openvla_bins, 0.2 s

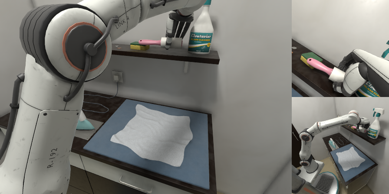R 113 -282 726, -12 57 81, 19 -79 58, 46, tips 21 29 177, 30 96 178, 6 96 178, -18 95 173, -39 94 155. Camera 578, 0 -86 -51

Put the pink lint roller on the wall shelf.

129 131 128 128 128 128 58 128 128 128 128 128 128 128 128 128 128 128 128 128 128 128
